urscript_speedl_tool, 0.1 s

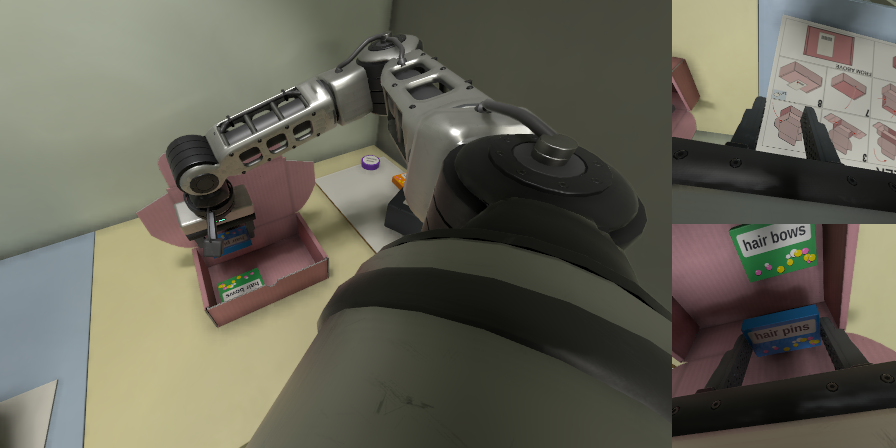R -209 404 358, -13 96 24, -88 0 -47, 73. L -399 240 -38, -15 94 31, -91 0 -43, 40. Base. Head -60 45. Camera 503, 0 71 70, 100 0 0

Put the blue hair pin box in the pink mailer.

speedl(in_tool([0.018, 0.002, 0.064, -0.01, 0.00, -0.04]), a=5) # right
rq_move(89) # right
speedl(in_tool([0.000, 0.000, 0.000, 0.00, 0.00, 0.00]), a=5) # left
rq_move(163) # left
set_base([0.000, 0.000, 0.00])
set_head([0.00, 0.00])
